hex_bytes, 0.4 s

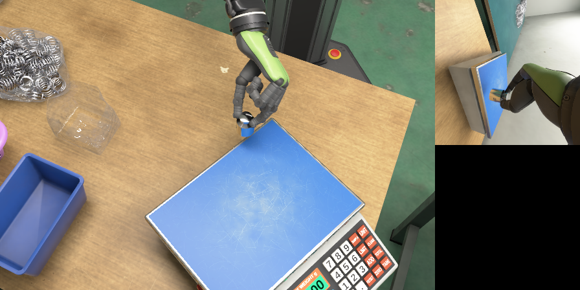R 46 678 420, -42 63 -65, 84 0 -55, 8, tips 16 30 124, 15 61 125, 6 45 63, -10 42 56. Camera 863, -1 88 47, 100 1 0

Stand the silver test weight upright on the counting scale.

5E5AEBABA91B8048F3FFF800800800800800800800800800800800800
